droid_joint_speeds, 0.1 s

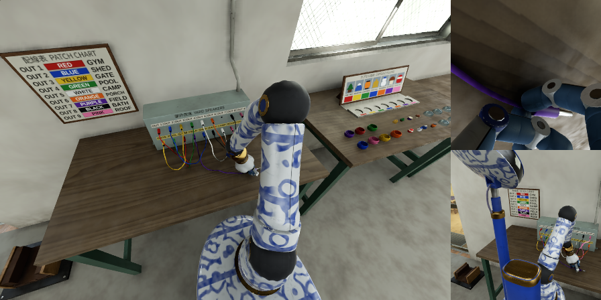R joints 22 31 19 127 -63 36 136, 429 -126 0, 4 -37 -93, 8 -93 37, 14, tips 0 29 102, 8 0 129, -8 0 129. Torso joints 483. Base. Camera 15 128 705, 63 -19 -75, -29 -96 0

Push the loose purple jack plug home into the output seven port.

[0.14, -0.30, 0.15, 0.08, 0.24, 0.06, -0.44, 1.00, 0.000, 0.000, 0.000, 0.000, 0.000, 0.000, 0.000, 0.000, 0.000, 0.001, 0.000, 0.000, 0.00]
